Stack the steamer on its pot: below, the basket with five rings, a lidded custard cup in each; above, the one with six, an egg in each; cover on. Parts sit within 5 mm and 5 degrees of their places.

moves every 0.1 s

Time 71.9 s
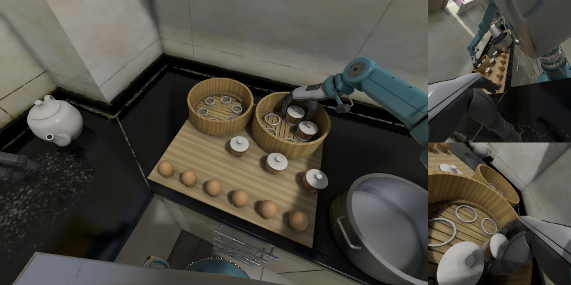C555 R571620361500600500420500559057t514511624i522582625m504583625e597558280 L402580278500600500403500474096t515512623i521394624m504394625e374567215 E506554

Rt501497500
hold
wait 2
R500495500
R500489500
R499479499
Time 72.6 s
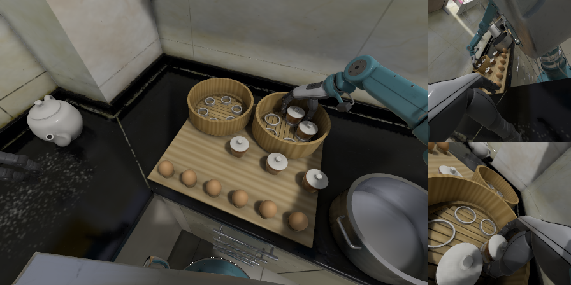C555 R571619361500600500420500560062t515508624i522585625m504585625e598557280 L402580278500600500403500474096t515512623i521394624m504394625e374567215 E506554

R496472497500499500500t500499500m500501500
R487472491500497500500
R476477484500494501500e514489494
R466482479500491501500
R461485475500490500500
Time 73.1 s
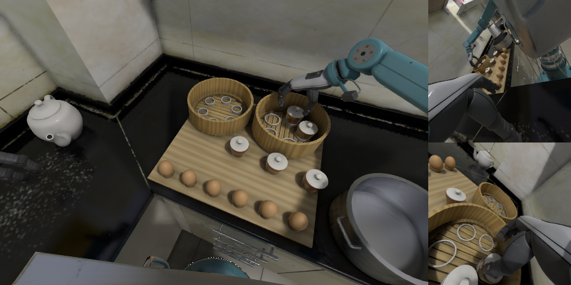C555 R562606356500600500415500553063t515508624i522585625m504586625e604552278 L402580278500600500403500474096t515512623i521394624m504394625e374567215 E506554

R458488473500489500500
R457489472499489500500
R456492472499489500500
R456494472500489501500e496497504
R456497472500489501500
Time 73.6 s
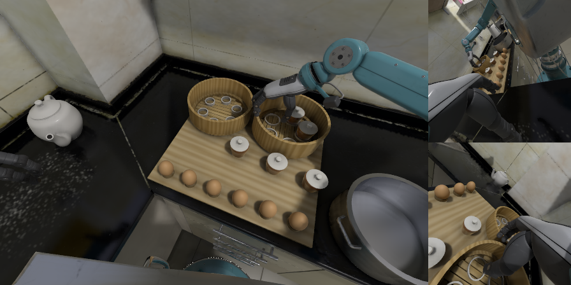C555 R539601341500600500407500536063t515507624i522585625m504586625e605551278 L402580278500600500403500474096t515512623i521394624m504394625e374567215 E506554

R457499472499490500500
R461503475499490500500
R467508479500491500500
R477517486500494501500
R487523492
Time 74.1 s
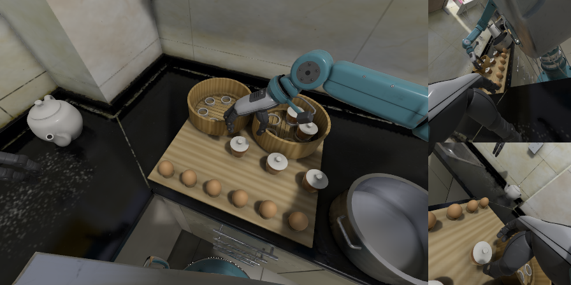C555 R521604329500600500402500520063t515507624i522586625m504586625e599553281 L402580278500600500403500474096t515512623i521394624m504394625e374567215 E506554

R495522496
R499515499500500500500
R500508500
hold
hold
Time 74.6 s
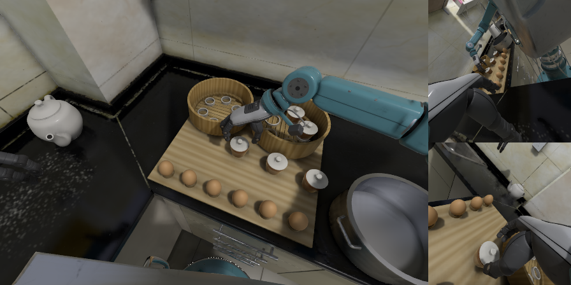C555 R520611328500600500402500520063t515507624i522586625m504586625e598557280 L402580278500600500403500474096t515512623i521394624m504394625e374567215 E506554

hold
R501506500
R501513500
R501519500e498506499
R500521501t500502500i500498500m500498500
R500519500t500504500i499497500
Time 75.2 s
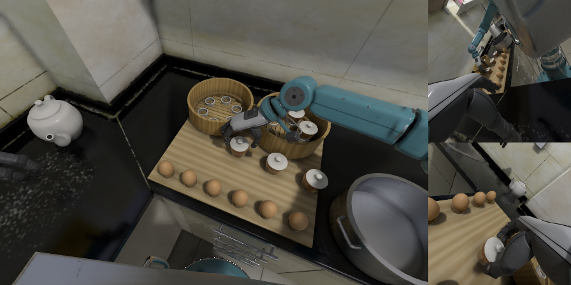C555 R520616328500600500402500520063t515508624i522585625m504586625e597559280 L402580278500600500403500474096t515512623i521394624m504394625e374567215 E506554

R500516500t500502500i500499500
R500508500t500505500i500497500m500498500
Rt500499500i500501500m500499500
R500500500t500499500i500501500
Rt500502500i500497500m500497500
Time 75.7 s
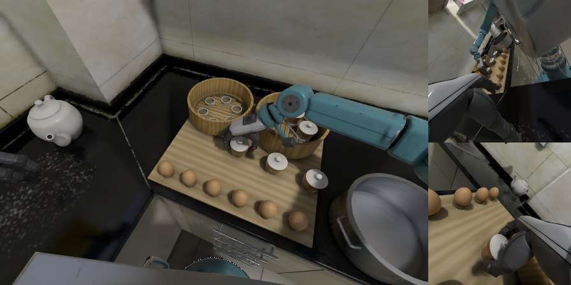C555 R520622328500600500402500520058t515510624i521584625m504583625e596561280 L402580278500600500403500474096t515512623i521394624m504394625e374567215 E506554

Rt500505500i500495500m500495500
Ri500495500m500495500
Rt500504500i500495500m500495500
Rt500502500i500498500m500499500
Rt500508499i500495499m500498499
Rt501514498i500492499m500497499
Rt501515498i499491499m500496499
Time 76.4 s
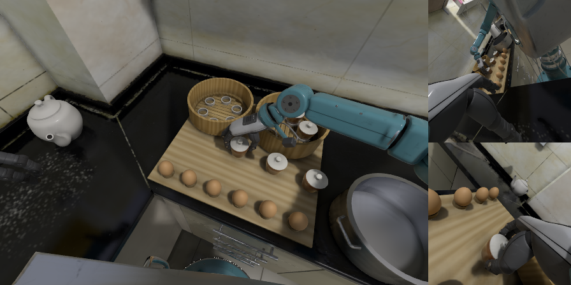C555 R520622328500600500402500520050t515515624i522579625m504579625e596561279 L402580278500600500403500474096t515512623i521394624m504394625e374568215 E506554

Rt501515498i499490499m500494499
hold
hold
R500495500
R500490500
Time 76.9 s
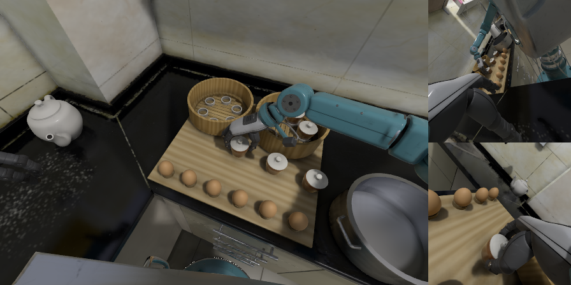C555 R520621328500600500402500520049t515515624i521579625m504578625e596561279 L402580278500600500403500474096t515512623i521394624m504394625e374567215 E506554

R500481500
R500473500
R501462500
R503455500e508477503
R511456502e511476500
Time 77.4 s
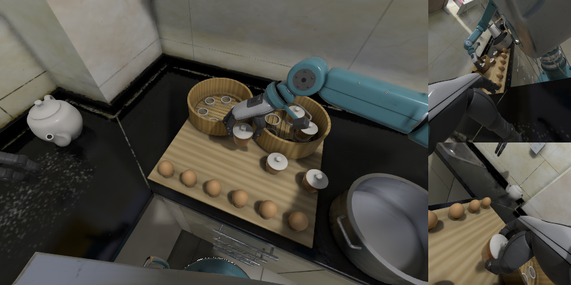C555 R521603329500600500402500520049t515515624i521579625m504578625e599554280 L402580278500600500403500474096t515512623i521394624m504394625e374567215 E506554

R521463503
R534474504
R544484505
R551492506
R553497506
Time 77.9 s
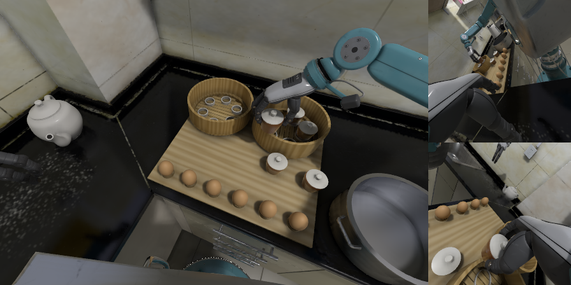C555 R542593331500600500402500520049t515515624i521579625m504578625e609548275 L402580278500600500403500474096t515512623i521394624m504394625e374567215 E506554

R551500506e518497484
R546503506e514497486
R536511504
R525520503
R514527502
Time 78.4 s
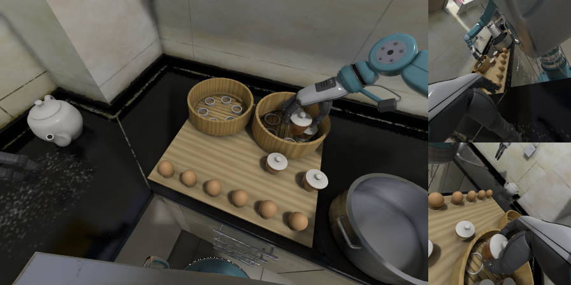C555 R561599333500600500402500520049t515515624i521579625m504578625e615549268 L402580278500600500403500474096t515512623i521394624m504394625e374568215 E506554

R506530501t500515498
R501530500
R500528500
R500521500
R500513500
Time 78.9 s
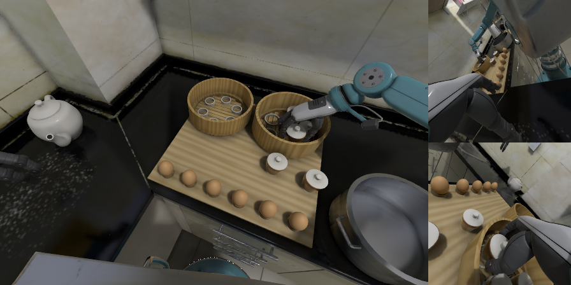C555 R562612334500600500402500520049t515515624i521579625m504578625e614556268 L402580278500600500403500474096t515512623i521394624m504394625e374568215 E506554

R499505500
hold
hold
hold
R500503500
R501507500
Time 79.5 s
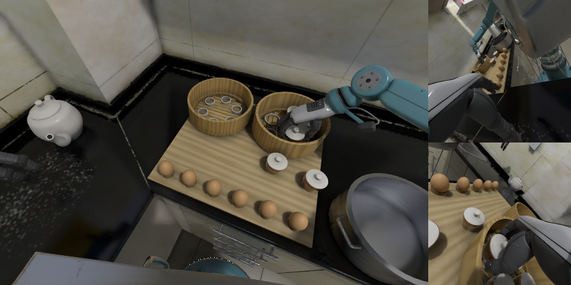C555 R561615334500600500402500520049t515515624i521579625m504578625e613557268 L402580278500600500403500474096t515512623i521394624m504394625e374568215 E506554

R501511500
R500512500e499502501
R500511500
R500508500t500511499i500492499m501496499
R500505500t500504500i500497500m500499500
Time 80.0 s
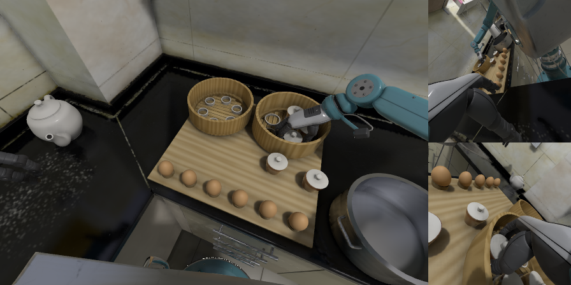C555 R561620333500600500402500520049t515514624i521579625m504578625e613558268 L402580278500600500403500474096t515512623i521394624m504394625e374567215 E506554

Rt500499500i500501500m500501500
Rt500499500i500502500
Rt500499500i500502500m500502500
Rt500498500i500502500m500503500
Rt500495500i500505500m500506500
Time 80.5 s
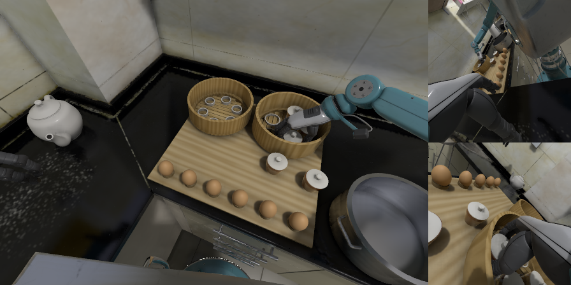C555 R562620334500600500402500520055t515512624i521582625m504581625e612558268 L402580278500600500403500474096t515512623i521394624m504394625e374567215 E506554

Rt500496500
hold
hold
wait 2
R500495500
R500488500
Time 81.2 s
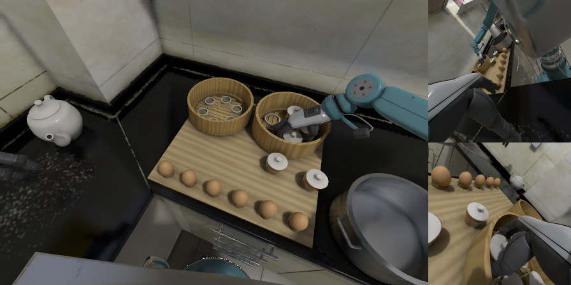C555 R561619333500600500402500520062t515508624i521585625m504586625e613558268 L402580278500600500403500474096t515512623i521394624m504394625e374567215 E506554

R500475500
R499464498t500499500i500501500
R495459493500501500500
R488461485500504500500
R479473474500510500500e516484485
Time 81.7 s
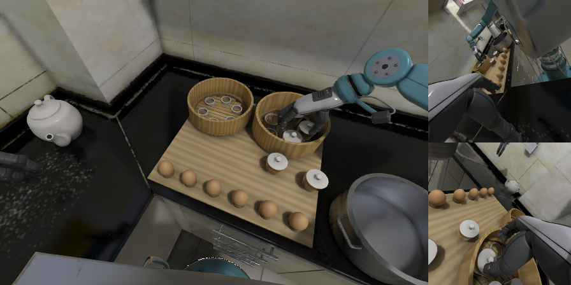C555 R558601329500600500403500524063t515508625i521586625m504586625e617552266 L402580278500600500403500474096t515512623i521394624m504394625e374567215 E506554

R472486465500514500500
R471499463500516500500
R474508467499514501500
R482519477499509501500
R490527488
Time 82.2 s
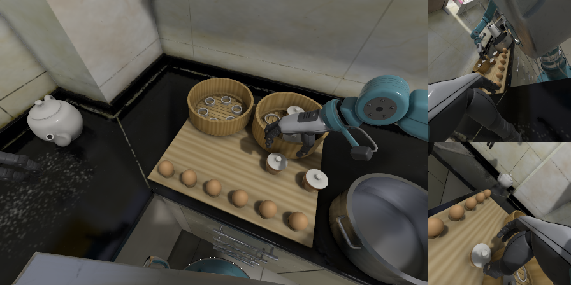C555 R546604314501600500410500544063t515508625i521586625m504586625e623550259 L402580278500600500403500474096t515512623i521394624m504394625e374568215 E506554

R496525495
R499518499
R500509500
hold
hold
R500506499
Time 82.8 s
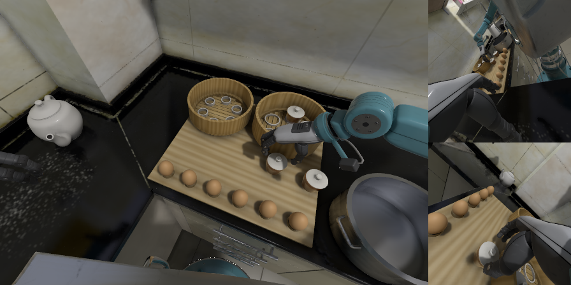C555 R546611313500600500410500544063t515508625i521586625m504586625e622553258 L402580278500600500403500474096t515512623i521394624m504394625e374567215 E506554

R501512499
R501519499
R501521500t500502500i500498500m501498500
R500519500t500504500m501499500
R500515500t500502500m500498500e499503501
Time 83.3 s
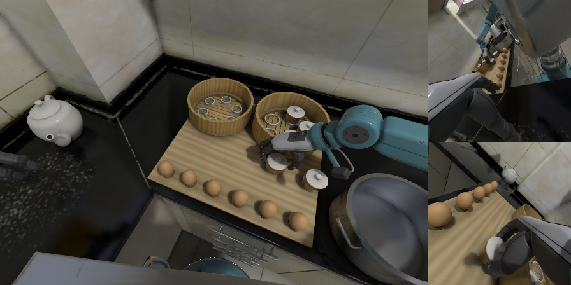C555 R546619313500600500410500544061t515509625i521585625m504585625e621557258 L402580278500600500403500474096t515512623i521394624m504394625e374568215 E506554

R500509499t500504500i500497500m500498500
Rt500499500i500499500m500499500
Rt500499500
Rt500502500i500497500m500497500
Rt500504500i500495500m500495500
Ri500495500m500495500
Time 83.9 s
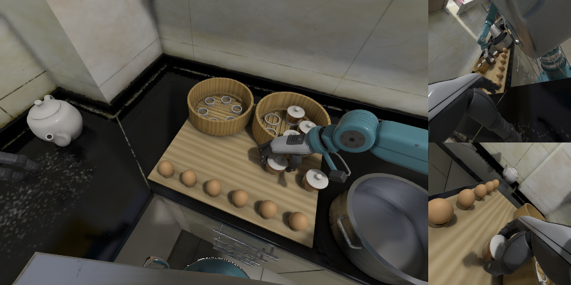C555 R546621313500600500410500544054t515512625i521581625m504581625e621557258 L402580278500600500403500474096t515512623i521394624m504394625e374567215 E506554

Rt500504500i500495500m500501500
Rt500500499i500499500m500499500
Rt500506499i500497499m500497499
Rt501512499i500493499m500495499
Rt501515499i500491499m500495499
hold
Rt501515498i499490499m500493499
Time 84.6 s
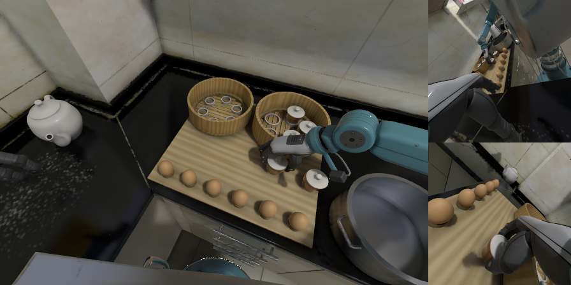C555 R546621313500600500410500544049t515515624i522578625m504579625e621557258 L402580278500600500403500474096t515512623i521394624m504394625e374567215 E506554

hold
hold
R500495500
R500489500
R500479501
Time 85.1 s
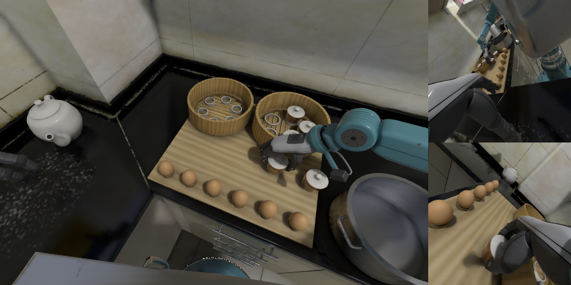C555 R546619313500600500410500544049t515515624i521577625m504579625e621556258 L402580278500600500403500474096t515512623i521394624m504394625e374567215 E506554

R500470501
R500460501
R500455502
R500458506
R500466510500501500500
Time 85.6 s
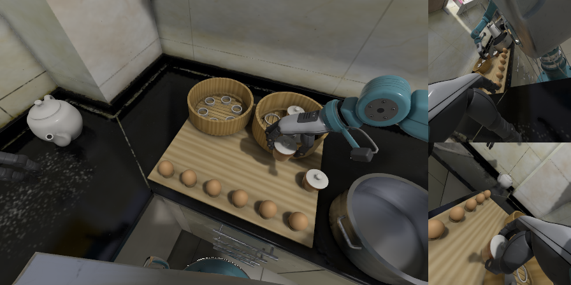C555 R546600314500600500410500544049t515515624i521577625m504579625e623549259 L402580278500600500403500474096t515512623i521394624m504394625e374567215 E506554

R500477512500505500500
R500485513500510501500e498491505
R500490514500515500500
R500492515500518500500
R500495516500519500500t499515498
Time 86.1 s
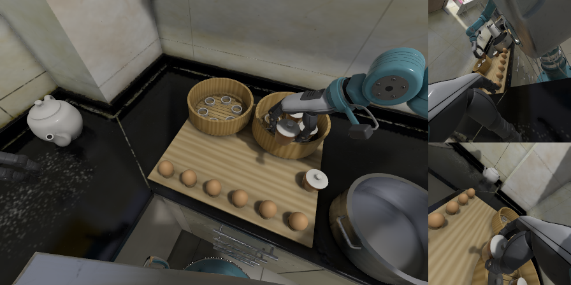C555 R546593320500600500419500558049t515515624i521577625m504579625e621545262 L402580278500600500403500474096t515512623i521394624m504394625e374567215 E506554

R500496518500519500500
R500497520500519500500
R500499521501520500500
R501500521501520500500
R501501521500519500500
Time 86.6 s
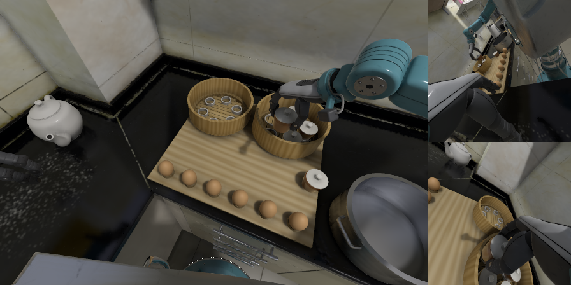C555 R546592331500600500447500585049t514515624i521577625m504579625e617546267 L402580278500600500403500474096t515512623i521394624m504394625e374567215 E506554

R500501521500519500500
R500503520500519500500
R500505518501519500500
R500508516501518500500e487502512
R500512514500513500500
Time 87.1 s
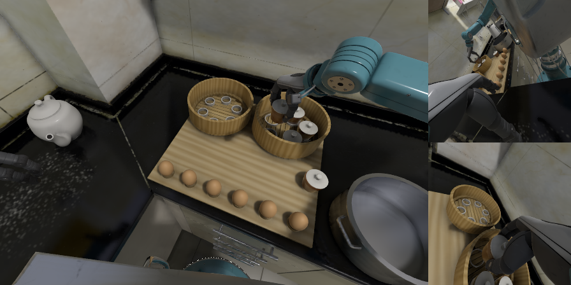C555 R546594341500600500478500598049t514515624i521577625m504579625e611547273 L402580278500600500403500474096t515512623i521394624m504394625e374567215 E506554

R500517512500508500500
R501524508
R500530504t502515498
R500531501
R500529500
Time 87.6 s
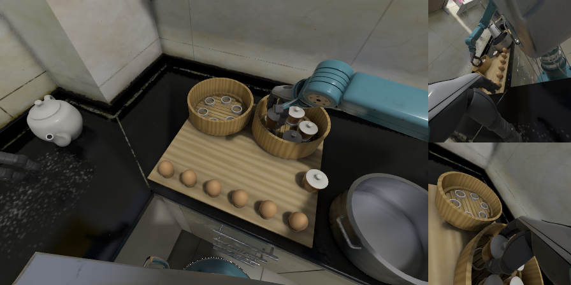C555 R546607345500600500485500599049t515515624i521577625m504579625e607554275 L402580278500600500403500474096t515512623i521394624m504394625e374567215 E506554

R500522500
R500514500
R500506500
hold
hold
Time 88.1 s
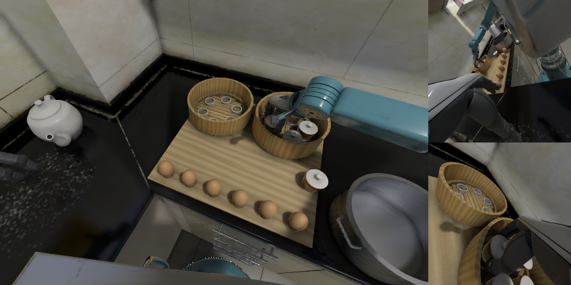C555 R546614345500600500485500599049t515515624i521577625m504579625e607557274 L402580278500600500403500474096t515512623i521394624m504394625e374567215 E506554

R499503499
R499506498
R500510498
R500512499e499502500
R500512500
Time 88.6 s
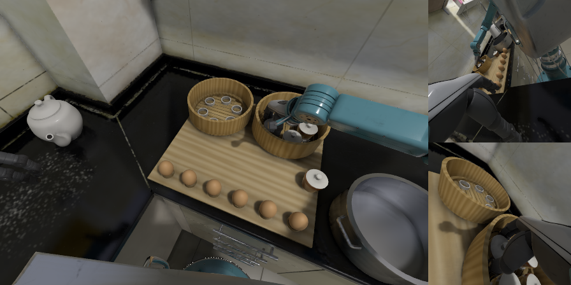C555 R546618344500600500485500599049t515515624i521577625m504579625e606559274 L402580278500600500403500474096t515512623i521394624m504394625e374567215 E506554

R500509500t500511499i500493499m500495499
R500505500t500504500i500498500m500498500
R500502500t500499500i500501500m500501500
Rt500499500i500501500m500502500
Rt500498500i500502500m500502500
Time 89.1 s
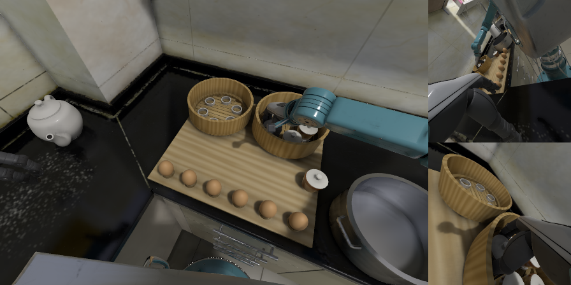C555 R546620345500600500485500599052t515513625i521579625m504580626e606559274 L402580278500600500403500474096t515512623i521394624m504394625e374567215 E506554

Rt500498500i500503500m500503500
Rt500495500i500506500m500505500
hold
Rt500497500
hold
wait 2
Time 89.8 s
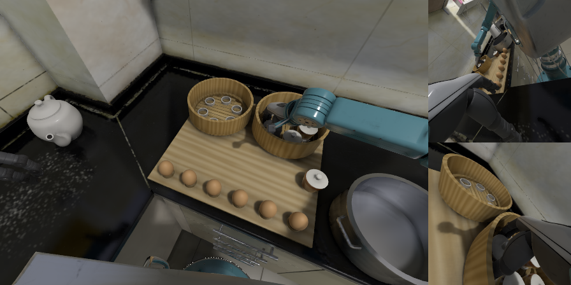C555 R546620345500600500485500599062t515508625i521585625m504585625e606559274 L402580278500600500403500474096t515512623i521394624m504394625e374567215 E506554

R500495500
R500488500
R500477500
R501468498
R503465495
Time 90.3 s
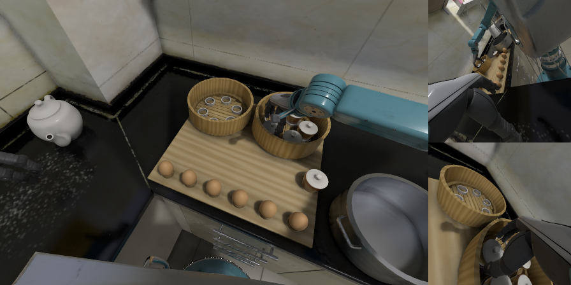C555 R546610344500600500485500599062t515508625i521585625m504585625e607556274 L402580278500600500403500474096t515512623i521394624m504394625e374567215 E506554

R505469490500501500500t500499500i500501500m500501500
R507478486500507500500
R508485484500514500500i500501500e507492496
R510492481499518500500
R511495478499518500500
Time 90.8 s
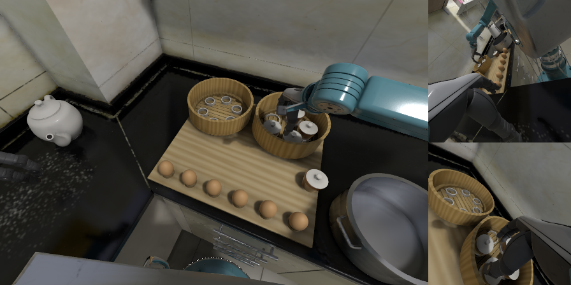C555 R551601336500600500505500600064t515507625i521586625m504586625e612551272 L402580278500600500403500474096t515512623i521394624m504394625e374567215 E506554

R513498476500518500500
R514500474500518499500
R514501474499518499500
R513500474499518500500
R513500474500518500500
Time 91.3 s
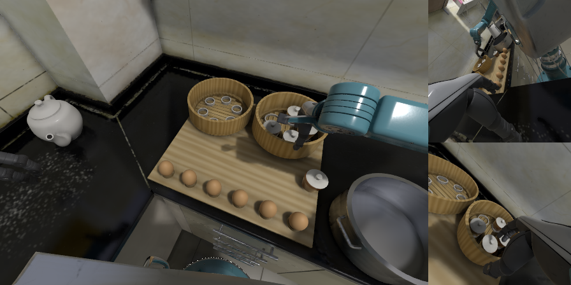C555 R558600322500600500537500593064t515507625i521586625m504586625e615553267 L402580278500600500403500474096t515512623i521394624m504394625e374567215 E506554

R514500473500518500500
R514501473499518500500e504501495
R514500474499518500500
R514500474499518499500
R513501475500518499500e502499497
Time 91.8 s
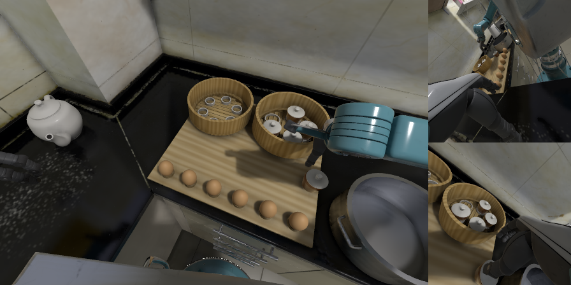C555 R565600309500600500565500576064t515507625i521586625m504586625e617554264 L402580278500600500403500474096t515512623i521394624m504394625e374567215 E506554

R512504477500518500500e502497498
R510508481500517500500e501495501
R507517485499511500500e501498500
R505522491e502502497
R503521495
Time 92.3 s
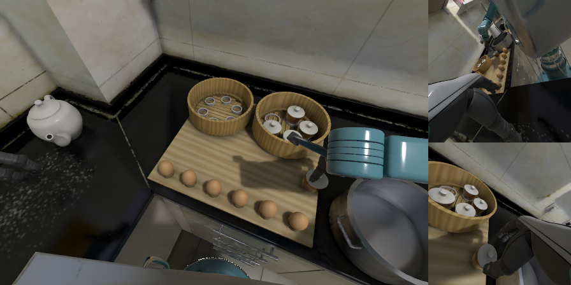C555 R569608301500600500578500562064t515507625i521586625m504586625e619553263 L402580278500600500403500474096t515512623i521394624m504394625e374567215 E506554

R501515498
R500508500
hold
hold
hold
R500506500
